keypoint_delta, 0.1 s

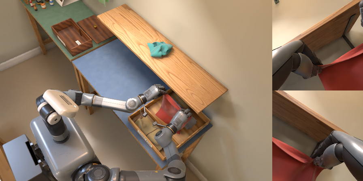R 343 1172 672, 59 49 64, 39 -87 31, 0, tips 13 38 124, 24 48 124, 6 52 125, -13 47 121. L 232 1176 804, 77 50 41, -40 87 -31, 0, tips 14 -41 123, 24 -49 125, 6 -50 126, -13 -48 121. Base. Camera 2259, 4 82 57, 100 -5 0

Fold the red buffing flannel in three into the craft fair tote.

R513510510498503499499503499t509534483i498482491m500490495r500501500 L513510510498505499499505499t507470485i498520490m500512493r500500500 B500500500
